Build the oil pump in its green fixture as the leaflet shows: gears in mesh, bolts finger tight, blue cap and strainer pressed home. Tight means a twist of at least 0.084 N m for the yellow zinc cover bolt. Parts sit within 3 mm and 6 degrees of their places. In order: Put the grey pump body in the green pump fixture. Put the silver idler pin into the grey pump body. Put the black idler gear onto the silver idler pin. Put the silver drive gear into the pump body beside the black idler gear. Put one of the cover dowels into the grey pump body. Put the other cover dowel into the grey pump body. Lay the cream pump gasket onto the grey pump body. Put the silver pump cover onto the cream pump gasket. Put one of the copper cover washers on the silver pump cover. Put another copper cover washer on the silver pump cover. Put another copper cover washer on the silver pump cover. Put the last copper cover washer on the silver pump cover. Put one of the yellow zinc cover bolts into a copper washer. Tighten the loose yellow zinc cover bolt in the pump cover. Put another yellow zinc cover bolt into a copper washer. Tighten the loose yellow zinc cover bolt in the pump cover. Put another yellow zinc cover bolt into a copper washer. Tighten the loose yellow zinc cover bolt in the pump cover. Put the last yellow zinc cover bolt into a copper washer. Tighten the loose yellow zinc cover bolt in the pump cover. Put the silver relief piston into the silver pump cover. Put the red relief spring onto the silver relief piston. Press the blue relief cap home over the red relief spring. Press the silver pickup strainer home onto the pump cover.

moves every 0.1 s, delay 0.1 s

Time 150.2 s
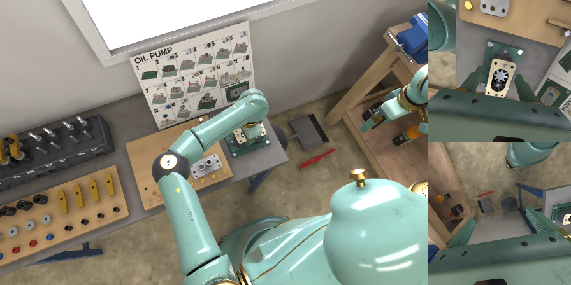C570 R622685332500600500408500462110e684640296 L518718333499600501461499592069e465655285

L457499469499498500500
L457500469499498500500
L457501469499498499500
L458502470499498499503
L463505474
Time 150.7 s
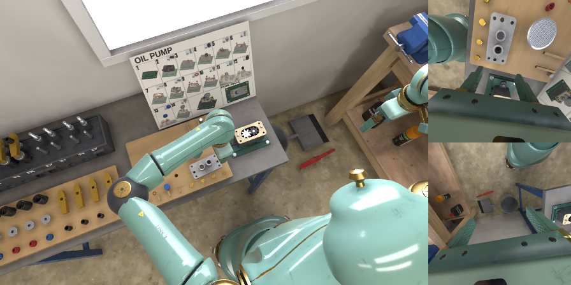C570 R622685332500600500408500462110e684640296 L497718318500600501457499590070e447655271

L470508479499499500495
L481509486
L490508492
L496505497
hold
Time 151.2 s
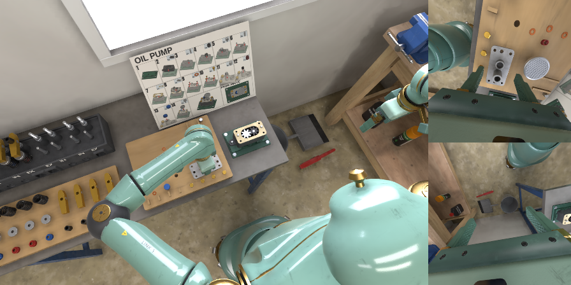C570 R622685332500600500408500462110e684640296 L486722310500600500456500590067e437656258

hold
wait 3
L500504500
L500510500500499500500
L501516499
L500520499
